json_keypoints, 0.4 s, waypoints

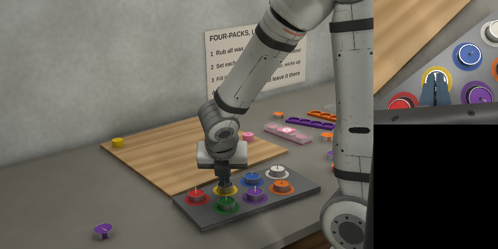R 422 20 54, 41 -34 -85, -64 -77 0, 2. Base. Camera -315 558 529, 81 -48 -35, -53 -84 -6
{"arm": {"points": [373.1, 61.4, 155.8, 429.1, 28.6, 54.3, 415.1, 11.8, 54.3]}, "base": [0.0, 0.0, 0.000]}

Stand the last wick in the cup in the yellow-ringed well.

{"arm": {"points": [372.8, 61.4, 153.9, 433.2, 33.5, 52.4, 410.0, 6.2, 52.4]}}
